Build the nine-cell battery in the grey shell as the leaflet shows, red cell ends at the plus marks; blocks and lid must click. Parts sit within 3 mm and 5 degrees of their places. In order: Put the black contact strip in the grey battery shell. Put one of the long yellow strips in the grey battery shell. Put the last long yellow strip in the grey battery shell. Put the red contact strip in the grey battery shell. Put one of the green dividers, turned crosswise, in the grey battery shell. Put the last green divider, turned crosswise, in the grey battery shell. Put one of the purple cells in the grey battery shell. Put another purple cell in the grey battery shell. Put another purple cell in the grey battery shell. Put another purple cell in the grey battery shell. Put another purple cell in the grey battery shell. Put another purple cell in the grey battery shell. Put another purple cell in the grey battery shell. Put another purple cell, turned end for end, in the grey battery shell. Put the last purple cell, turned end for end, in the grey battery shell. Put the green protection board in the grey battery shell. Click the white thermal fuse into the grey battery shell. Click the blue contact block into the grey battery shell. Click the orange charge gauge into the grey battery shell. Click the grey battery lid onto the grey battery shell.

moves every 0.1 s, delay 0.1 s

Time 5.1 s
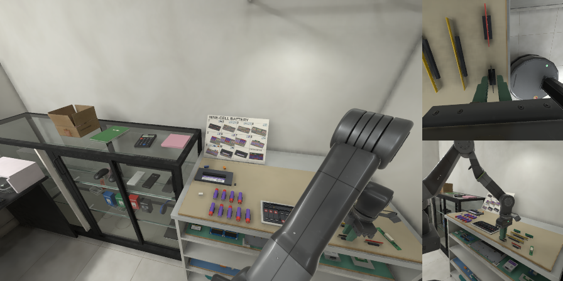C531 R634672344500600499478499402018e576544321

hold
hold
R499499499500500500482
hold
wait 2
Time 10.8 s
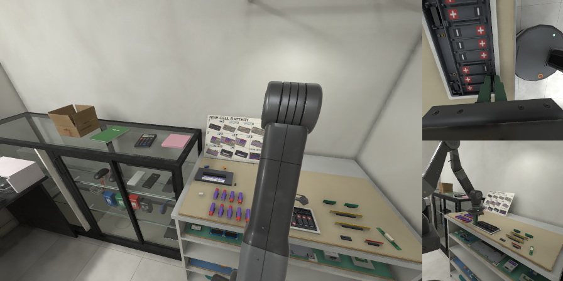C531 R566672363500600500478500403014e537531329

R500495499
R501487499
R512481498500500500504
R532479496
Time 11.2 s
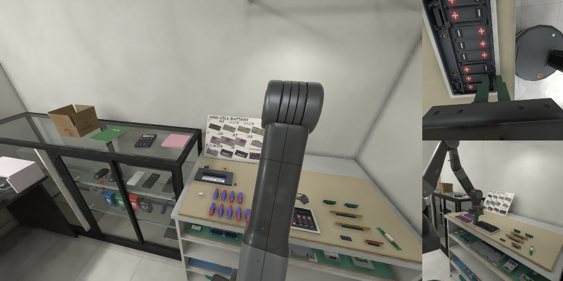C531 R566668362500600500478500403018e537529325

R550484496
R560492496
R563498495
R564500495
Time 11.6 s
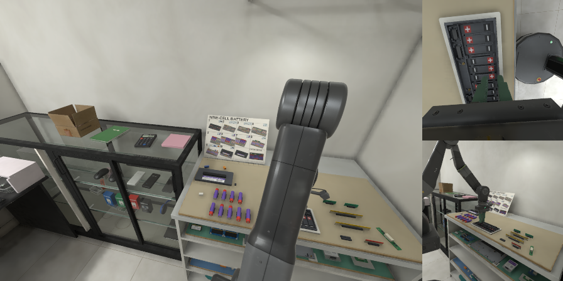C531 R589663361500600500478500403018e549531323

R564500495
R564499495
R563499495
R562500495
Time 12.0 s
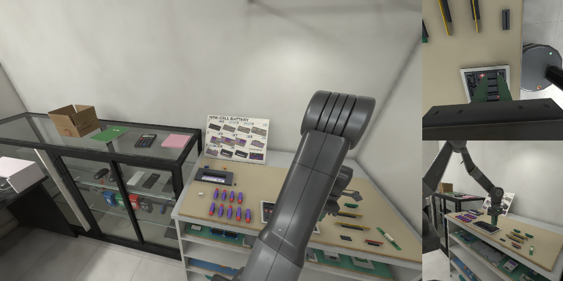C531 R617662359500600500478500403018e564539324

R557500495
R550500496
R541501497
R532503498
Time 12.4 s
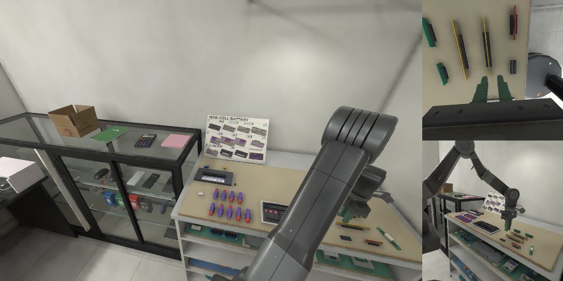C531 R641663357500600500478500403018e577547325

R521504498
R511505499
R504504499
hold
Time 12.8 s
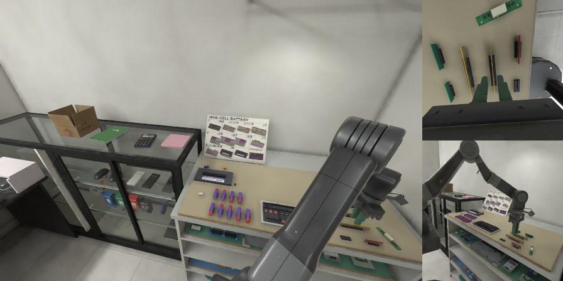C531 R649665356500600500478500403018e582551325

hold
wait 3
R498498500
hold
hold
